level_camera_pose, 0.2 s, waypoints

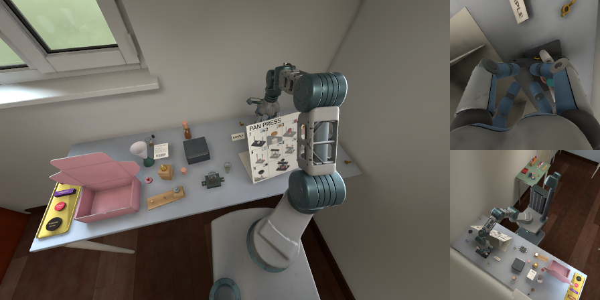R 211 635 631, 0 100 0, 79 0 62, 33, tips 0 -26 157, 26 0 157, 0 26 157, -26 0 158. Base. Head -6 54. Camera 1555, 0 81 58, 100 0 0
R553659408500600500579500562033t500500500i500500500m500500500r500500500 B500500500 E500500

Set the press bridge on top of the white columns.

R552663407500600500575500566034
